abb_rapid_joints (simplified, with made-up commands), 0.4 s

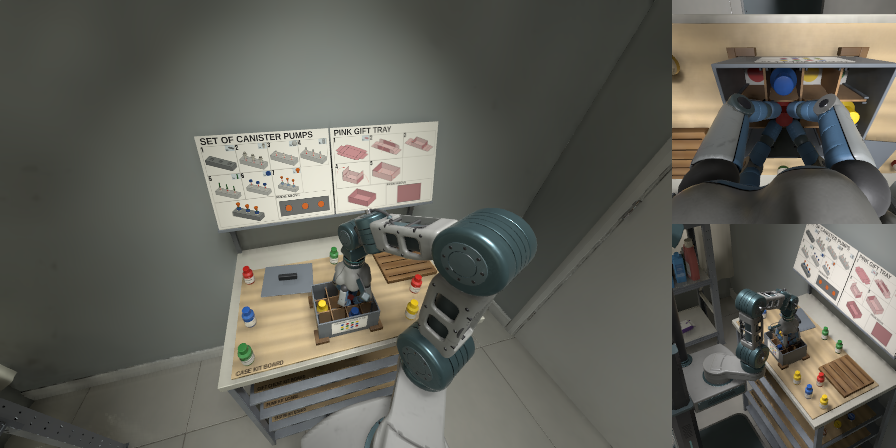R joints 38 -60 -6 132 -1 54 -23, 433 2 94, 0 1 -100, 70 71 1, 17, tips 0 -18 156, 18 0 156, 0 18 156, -18 0 156. Torso joints 577. Base. Camera 25 144 704, 78 -18 -60, -22 -97 0
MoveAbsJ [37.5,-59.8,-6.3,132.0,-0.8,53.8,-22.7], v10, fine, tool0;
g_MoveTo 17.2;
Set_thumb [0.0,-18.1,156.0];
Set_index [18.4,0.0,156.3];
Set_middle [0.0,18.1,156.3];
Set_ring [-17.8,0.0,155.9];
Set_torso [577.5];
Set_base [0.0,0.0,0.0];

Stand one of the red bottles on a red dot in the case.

g_MoveTo 19.0;
Set_thumb [0.0,-20.2,156.1];
Set_index [20.5,0.0,156.4];
Set_middle [0.0,20.3,156.3];
Set_ring [-20.0,0.0,156.0];
